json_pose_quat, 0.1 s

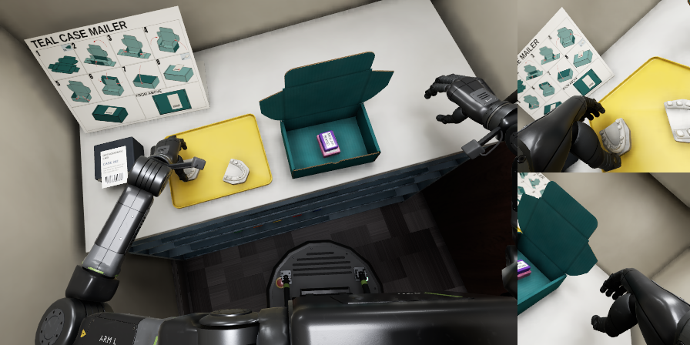R 472 -233 1035, 35 14 -93, 86 34 37, 44, tips 15 17 124, 21 76 125, 4 77 126, -13 77 122, -28 79 110. L 422 418 929, 0 0 -100, -99 -13 0, 82, tips 15 2 124, 21 -95 125, 4 -95 125, -13 -95 122, -28 -96 107. Base. Camera 105 139 1704, 33 8 -94, -4 -99 -10
{"right": {"position": [0.472, -0.233, 1.035], "rotation": [0.107, 0.552, 0.811, 0.158], "gripper": 0.044, "thumb": [0.015, 0.017, 0.124], "index": [0.021, 0.076, 0.125], "middle": [0.004, 0.077, 0.126], "ring": [-0.013, 0.077, 0.122], "little": [-0.028, 0.079, 0.110]}, "left": {"position": [0.422, 0.418, 0.929], "rotation": [0.001, 0.751, -0.660, 0.001], "gripper": 0.082, "thumb": [0.015, 0.002, 0.124], "index": [0.021, -0.095, 0.125], "middle": [0.004, -0.095, 0.125], "ring": [-0.013, -0.095, 0.122], "little": [-0.028, -0.096, 0.107]}, "base": [0.000, 0.000, 0.000]}

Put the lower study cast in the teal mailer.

{"right": {"thumb": [0.015, 0.018, 0.124], "middle": [0.004, 0.077, 0.125], "little": [-0.028, 0.078, 0.110]}, "left": {"position": [0.421, 0.418, 0.914], "rotation": [0.001, 0.754, -0.657, 0.001], "gripper": 0.081, "middle": [0.004, -0.096, 0.125], "little": [-0.028, -0.095, 0.107]}}
